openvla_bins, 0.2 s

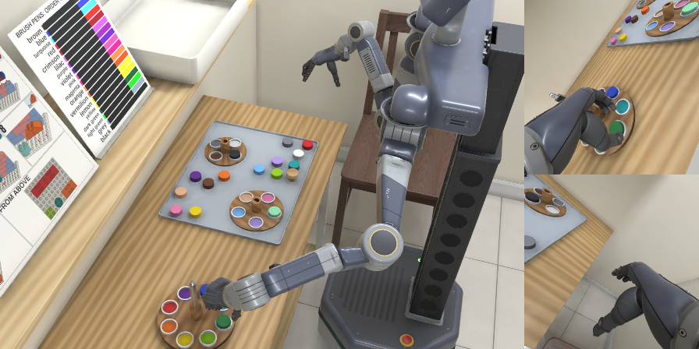R 207 -327 2115, 0 72 70, -95 -22 22, 96, tips 15 -12 123, 21 106 124, 4 106 125, -13 107 122, -28 104 102. L -88 335 1512, 0 72 69, 67 52 -53, 45, tips 15 -17 124, 24 -76 125, 5 -77 125, -10 -42 58, -22 -41 52. Base. Camera 1357, 0 -72 -70

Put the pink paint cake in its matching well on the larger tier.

128 128 128 128 128 128 255 128 128 128 128 128 128 128 128 128 128 128 128 128 128 128 131 101 147 129 128 128 137 128 128 128 128 128 128 129 128 128 128 127 129 129 129 131 128 128 128
